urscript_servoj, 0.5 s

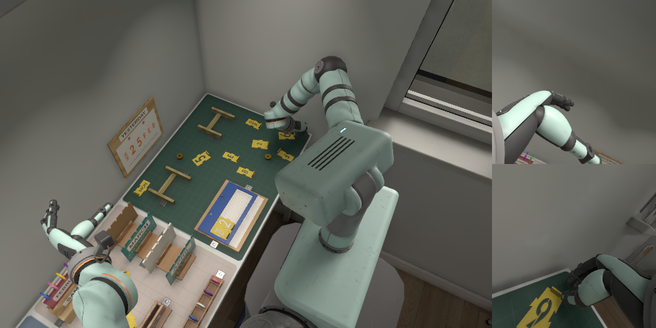R joints 74 79 -126 94 -126 80 -9, 291 -572 43, 15 -27 -95, -87 -50 0, 12, tips 12 27 105, 20 52 106, 5 51 105. L joints 61 97 -21 128 -120 51 -68, 452 201 587, 44 -85 -28, -89 -45 -1, 81, tips 13 10 103, 18 -89 104, 3 -89 105. Torso joints 318. Base. Camera 38 335 1196, 26 -49 -83, -88 -47 0
servoj([1.2855, 1.3799, -2.1927, 1.6344, -2.1962, 1.3876, -0.1522]) # right
rq_move(217) # right
set_thumb([0.012, 0.027, 0.105]) # right
set_index([0.020, 0.052, 0.106]) # right
set_middle([0.005, 0.051, 0.105]) # right
servoj([1.0634, 1.6889, -0.3667, 2.2361, -2.0941, 0.8963, -1.1817]) # left
rq_move(0) # left
set_thumb([0.013, 0.010, 0.103]) # left
set_index([0.018, -0.089, 0.104]) # left
set_middle([0.003, -0.089, 0.105]) # left
set_torso([0.318])
set_base([0.000, 0.000, 0.0000])

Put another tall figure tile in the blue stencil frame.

servoj([1.2301, 1.3256, -2.1694, 1.5389, -2.1553, 1.3504, -0.1676]) # right
set_thumb([0.013, 0.027, 0.105]) # right
set_base([0.000, 0.000, -0.0003])
